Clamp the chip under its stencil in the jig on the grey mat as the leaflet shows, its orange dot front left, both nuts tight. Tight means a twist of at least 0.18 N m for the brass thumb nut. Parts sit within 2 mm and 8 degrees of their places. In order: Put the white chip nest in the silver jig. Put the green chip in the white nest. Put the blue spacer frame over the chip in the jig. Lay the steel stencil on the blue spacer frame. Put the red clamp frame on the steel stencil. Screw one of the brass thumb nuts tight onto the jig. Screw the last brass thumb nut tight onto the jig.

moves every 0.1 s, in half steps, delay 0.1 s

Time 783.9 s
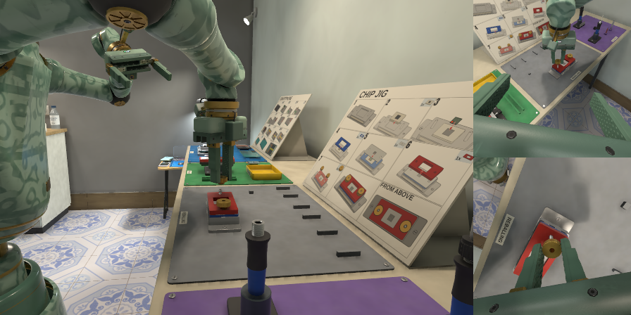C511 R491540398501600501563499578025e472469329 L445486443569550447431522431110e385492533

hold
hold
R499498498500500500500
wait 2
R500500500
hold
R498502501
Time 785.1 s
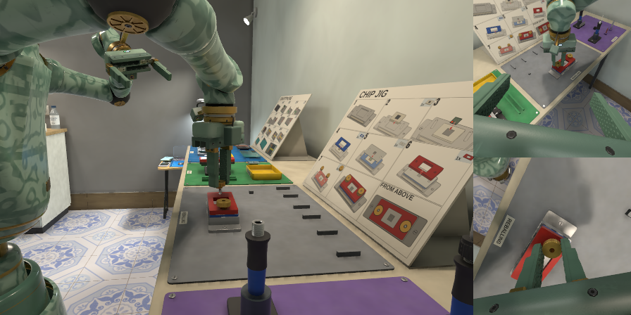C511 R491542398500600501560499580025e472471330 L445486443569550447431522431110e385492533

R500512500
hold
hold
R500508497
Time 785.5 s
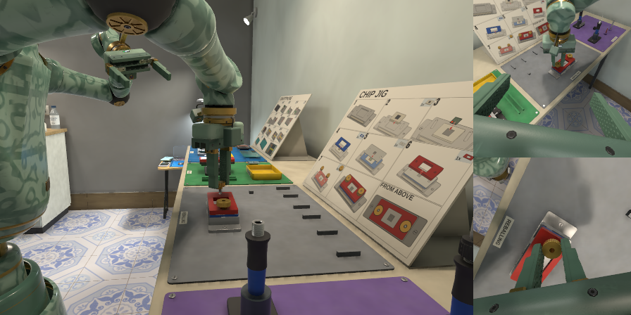C511 R491542398501600501560499580025e472471330 L444486443569549447431522431110e385492533

R500504497
R500496497
R502490499
R500486500
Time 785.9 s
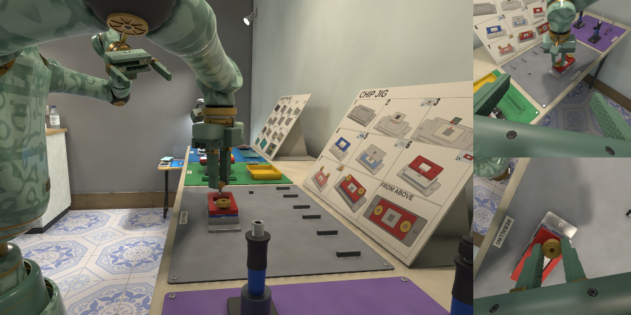C511 R491542398500600501560499580025e472470329 L445486443569550447431522431110e385492533

R498488501
R497494500
hold
hold
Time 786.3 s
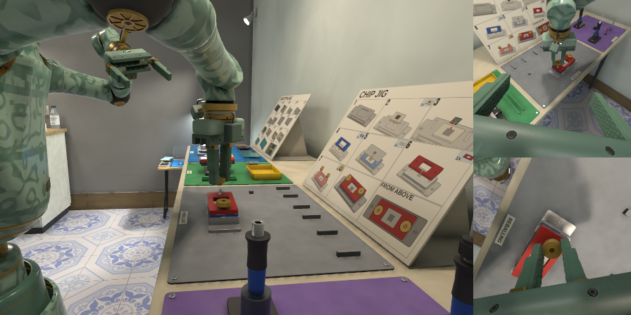C511 R491540398500600501560499580025e472470329 L445486443569549447431522431110e385492533

R500498500
hold
R500500500
R499504498
R499508498
R500510500
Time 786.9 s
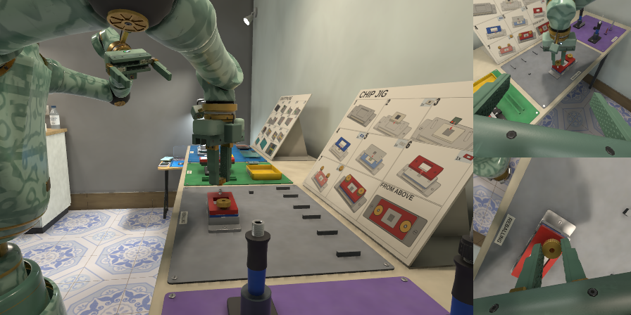C511 R491541398500600501560499580025e472470329 L445486443569549447431522431110e385492533

R500510500
R498510501
R497506500
R497504500
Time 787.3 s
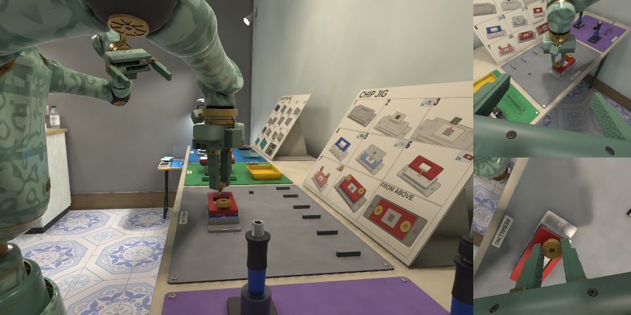C511 R491543398501600501560499580025e472471330 L445486443569550447431522431110e385492533

hold
hold
hold
R498500501500524500500
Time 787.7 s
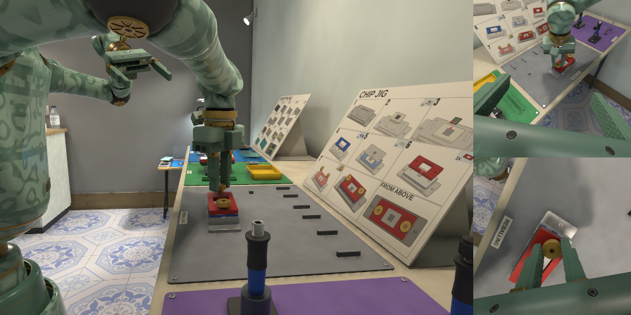C511 R491544398501600501560499580025e472471330 L445486443569550447431522431110e385492533

R500500500500554500500
R499498498500582500500
R499498498500604500500e500506500
R499500498500616500500
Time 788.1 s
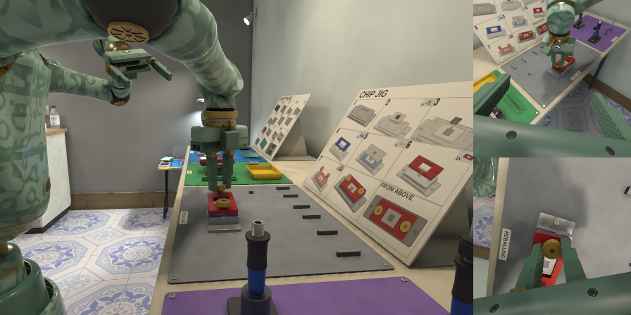C511 R491544398501600501585499553025e472473329 L445486443569549447431522431110e385492533

R499500498500618500500
R499500498500616500500
R497498500500616500500
R497498500500618500500
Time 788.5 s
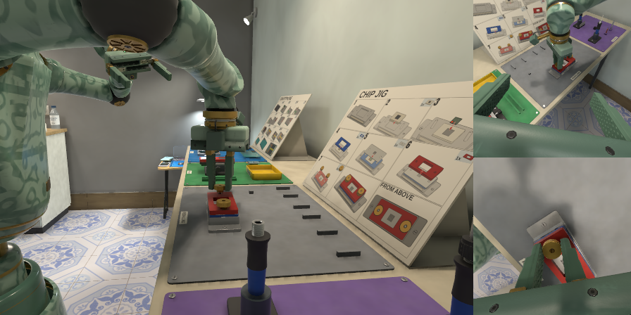C511 R491544398500600501595500469025e472476329 L445486443569550447431522431110e385492533

R497500500500618500500
R497500500500616500500
R497500500500618500500
R497498500500618500500
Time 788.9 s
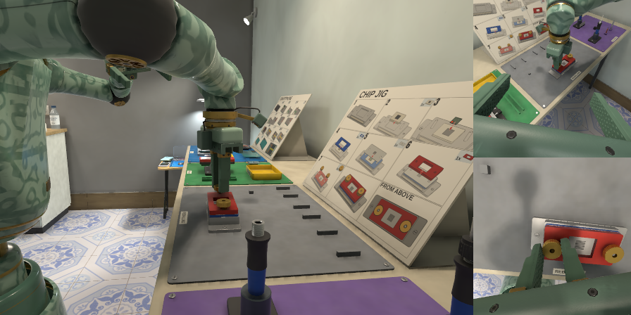C511 R491544398501600501526500403025e472481328 L445486443569550447431522431110e385492533

R497498500500618500500e499512498
R497498500503618500500
R496498501502616499500
R496498501500616500500
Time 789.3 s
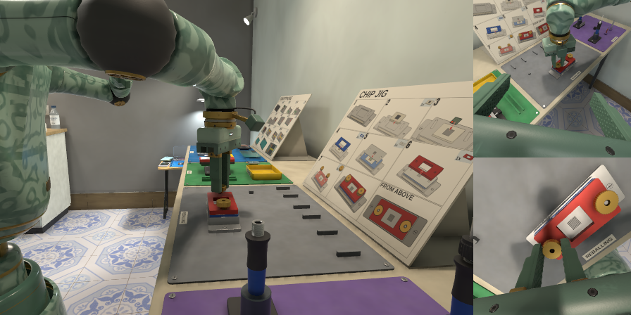C511 R491544398501600501450501413025e471483328 L445486443569550447431522431110e385492533

R496498501501618502500
R496498501503618500500
R496498501502612499500
R496498501500592500500
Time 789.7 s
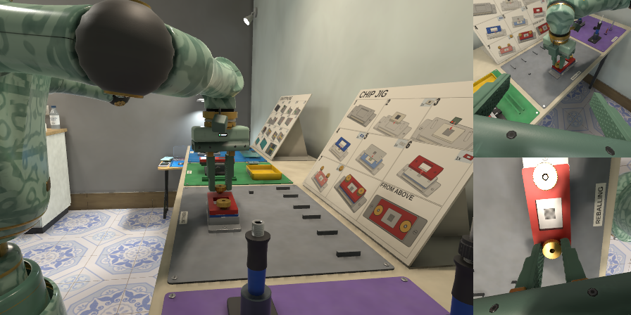C511 R491544398501600501400501494025e471489328 L445486443569550447431522431110e385492533

R496498501501568502500
R496498501501536502500
hold
hold
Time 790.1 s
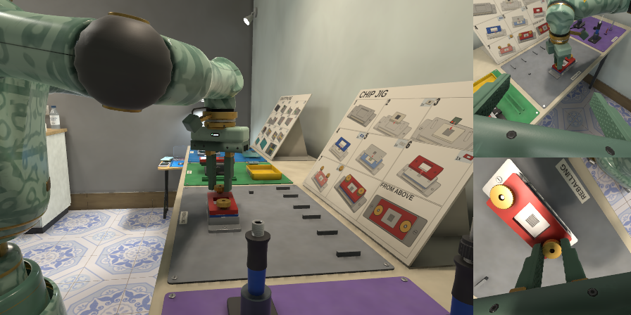C511 R491544398501600501406501535025e470491328 L445486443569550447431522431110e385492533

R496498501500500500510
R496498501500500500509
hold
hold
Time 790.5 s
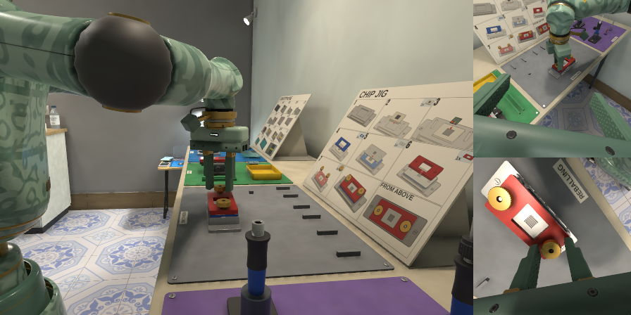C511 R491544398501600500407501536034e470491328 L445486443569550447431522431110e385492533

R500498500500494500500
R500498500500476500500
R500498500500452500500e503484500
R502498499500422500500
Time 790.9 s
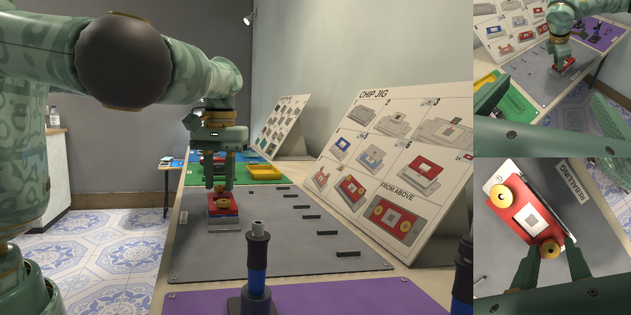C511 R491544398501600501404501528033e470490328 L445486443569550447431522431110e385492533

R502498499500398500500
R499498498500388500500
R499498498500386500500
R499498498500386500500
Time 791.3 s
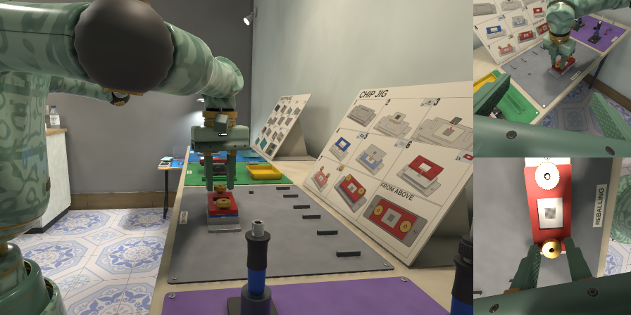C511 R491544398501600501409501460034e471486328 L445486443569549447431522431110e385492533

R500498500500386500500
R498498501500388500500
R500498500499386498500
R499498498499386498500
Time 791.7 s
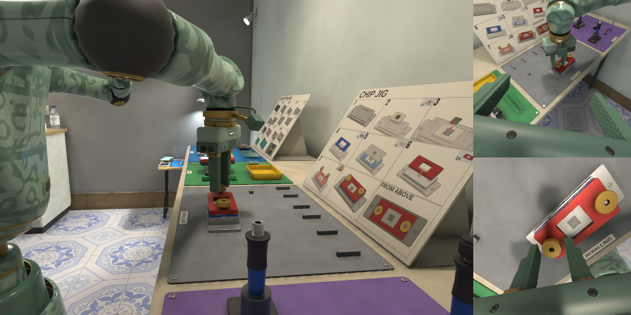C511 R491544398500600501471501404034e471482328 L445486443569549447431522431110e385492533

R497500500500386500500
R498500501500388500500e501478502
R500498500500388500500
R499498498500386500500
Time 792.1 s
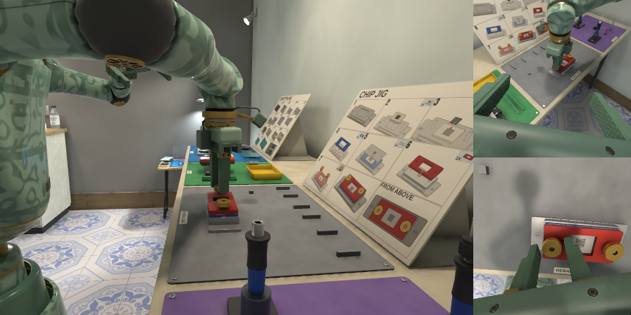C511 R491544398501600501553500415034e472478328 L445486443569550447431522431110e385492533

R499498498500386500500
R500500500500386500500
R500498500500388500500
R500498500500388500500
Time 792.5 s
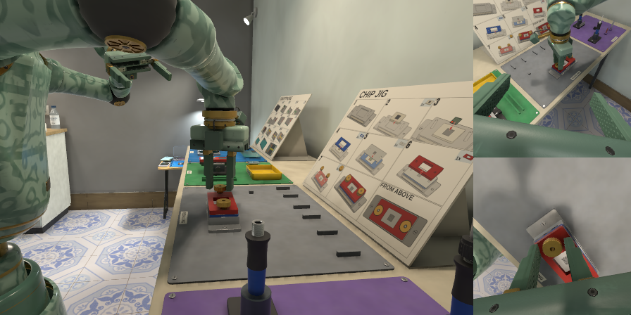C511 R491544398500600501599500484034e472475329 L445486443569550447431522431110e385492533

R499498498499386498500
R499500498499386498500
R500498500498386501500
R500498500498386501500
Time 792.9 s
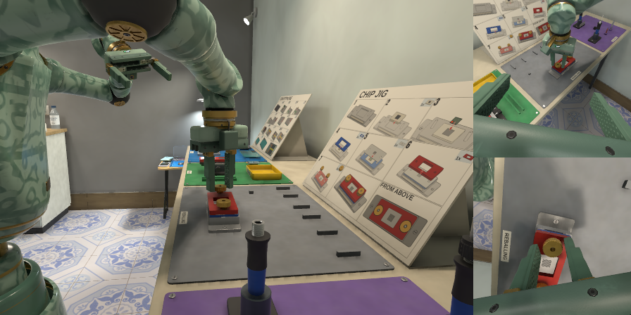C511 R491544398501600501569499572034e472471330 L445486443569549447431522431110e385492533

R500500500500388500500
R497500500500388500500e501480507
R497498500500390500500
R498498501500410500500
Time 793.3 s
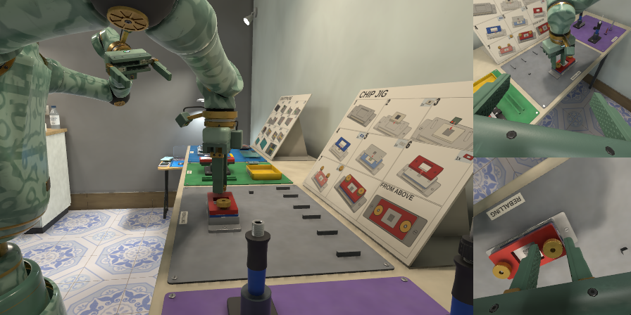C511 R491544398501600501491499600034e472468330 L445486443569550447431522431110e385492533

R500498500500436500485
R499498498500466500500
R499498498
hold
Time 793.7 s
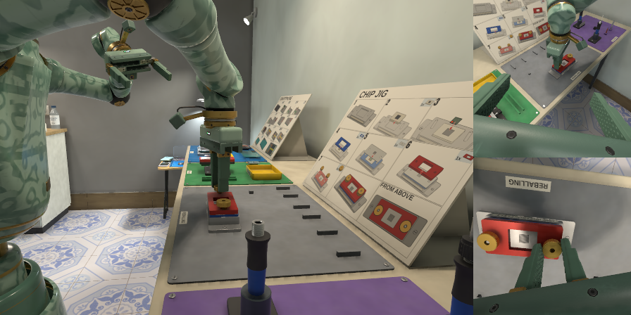C511 R491544398501600501453499588025e472467331 L445486443569550447431522431110e385492533

R499498498500504500500
R499498498500524500500
R499498498500552500500
R499498498500582500500
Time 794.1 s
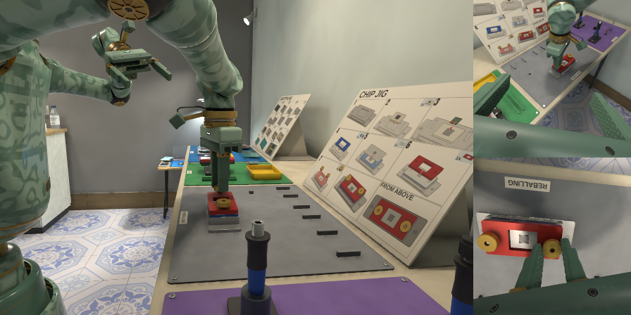C511 R491544398501600501465499593025e472468330 L445486443569549447431522431110e385492533

R499498498500606500500
R499498498500616500500
R499498498500618500500
R499500498500618500500
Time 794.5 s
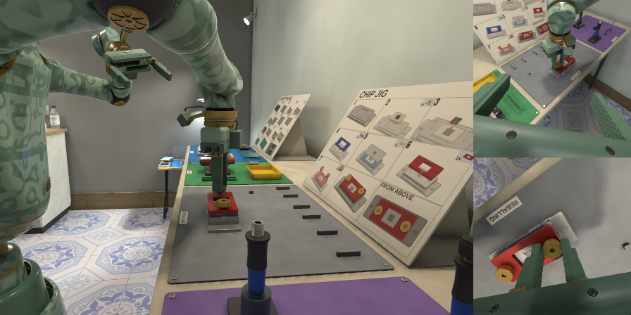C511 R491544398501600501541499591025e472471330 L445486443569549447431522431110e385492533

R499500498500618500500
R499500498500618500500
R499500498500618500500
R497500497502618499500e498510494
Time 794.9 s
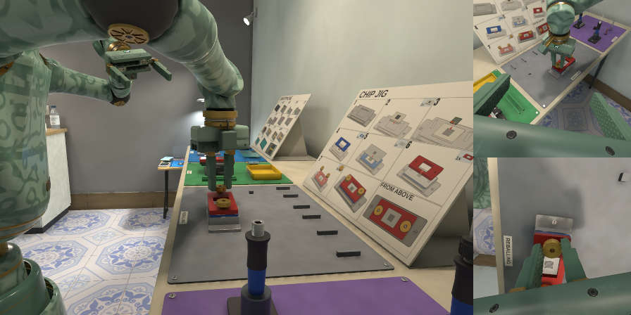C511 R491544398500600500593499537025e472473329 L445486443569549447431522431110e385492533

R497500497502618499500
R497500497500618500500
R497500497500618500500
R497500497500618500500
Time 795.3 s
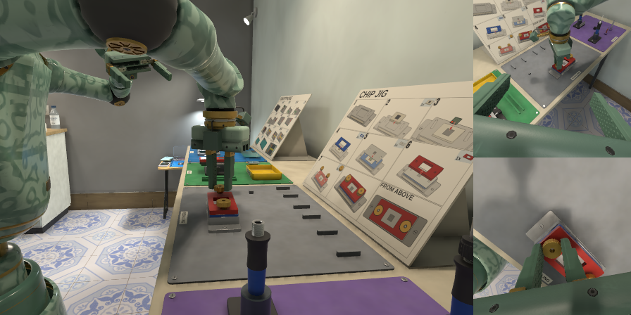C511 R491544398501600501581500442025e472477328 L445486443569550447431522431110e385492533

R496500498500618500500
R496500498500618500500
R496500498501618502500
R496500498501618502500
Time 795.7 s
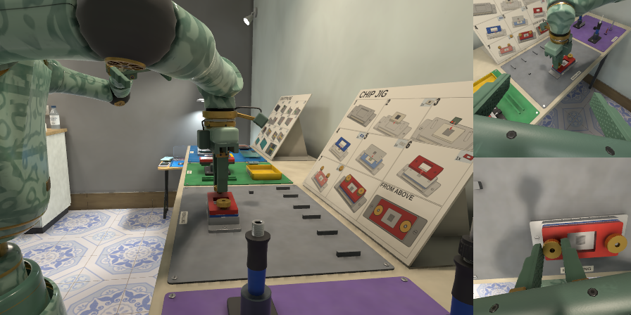C511 R491544398501600501506501400025e471481328 L445486443569550447431522431110e385492533

R496500498501616502500e499510498
R497500500501618502500
R497500500501618502500
R497500500500618500500
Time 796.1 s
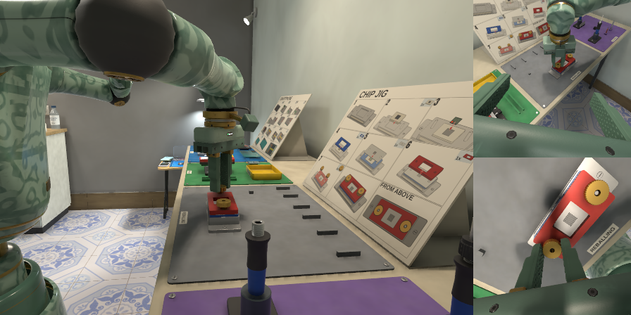C511 R491544398501600501434501425025e471483328 L445486443569550447431522431110e385492533

R497500500500616500500
R497500500500618500500
R497500500500614500500
R497500500502592499500
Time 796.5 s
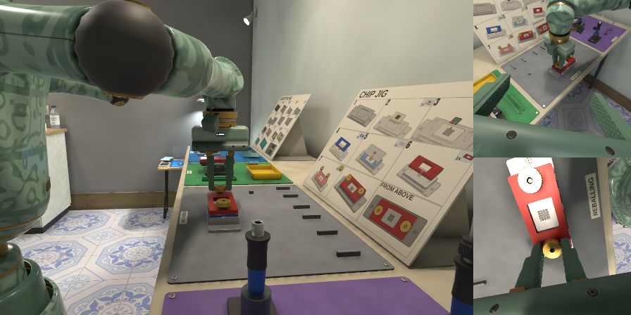C511 R491544398501600500400501503025e471488328 L445486443569550447431522431110e385492533

R498500501502566499500
R498500501500536500500
R498500501500512500500
hold
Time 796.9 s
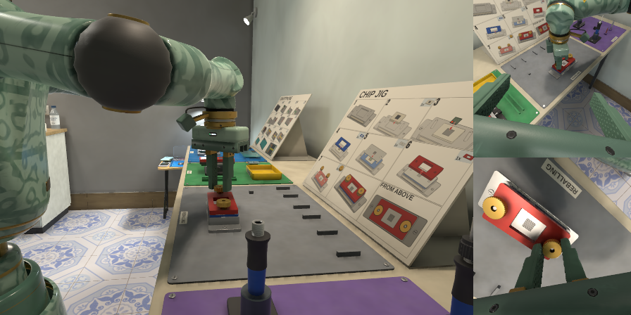C511 R491544398501600500415500553025e470491328 L445486443569550447431522431110e385492533

hold
R498500501500500500510
R498500501500500500508
hold
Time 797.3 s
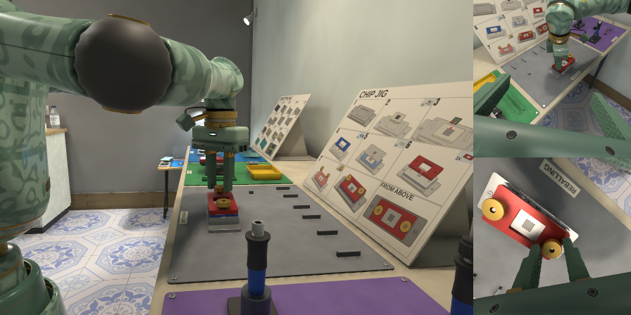C511 R491544398501600500415500553033e470491328 L445486443569550447431522431110e385492533

R499498498
R499498498500486500500
R499498498500462500500
R500498500500434500500
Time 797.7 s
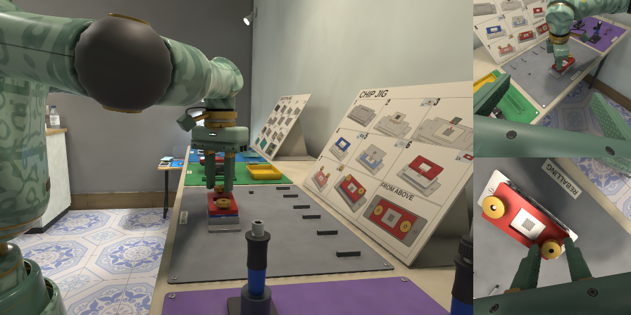C511 R491544398501600500409501542033e470490328 L445486443569549447431522431110e385492533

R500498500500406500500
R499498498500388500500
R499498498500382500500
R500498500500384500500
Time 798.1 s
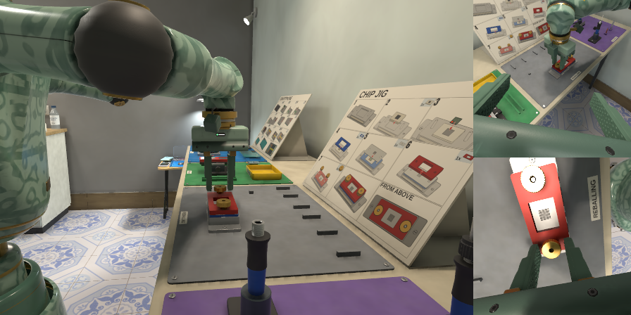C511 R491544398501600501406501465033e471487328 L445486443569549447431522431110e385492533

R500498500500384500500
R499500498500382500500e503474500
R499500498500382500500
R500498500500382500500
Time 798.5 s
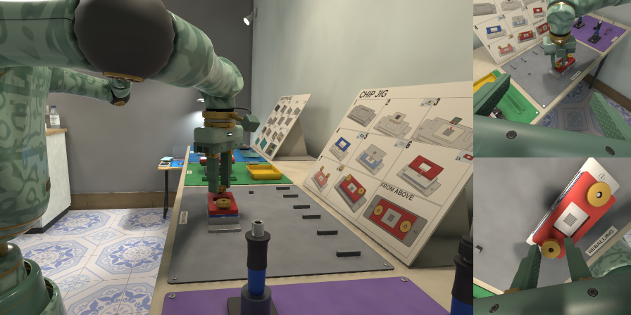C511 R491544398501600501457501410033e471483328 L445486443569550447431522431110e385492533

R500498500500384500500
R499498498500384500500
R499498498500382500500
R500500500499384498500
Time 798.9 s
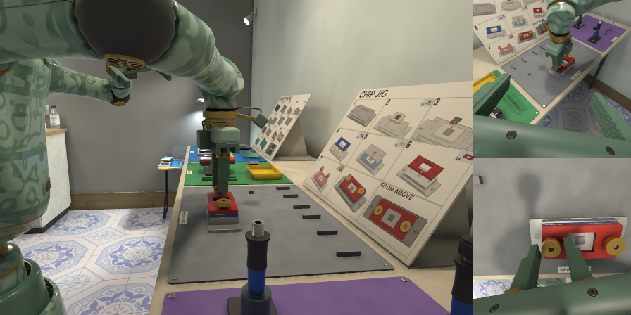C511 R491544398500600501543501410033e472479328 L445486443569549447431522431110e385492533

R498498501500384500500
R498498501500382500500
R500500500500382500500
R499500498500382500500
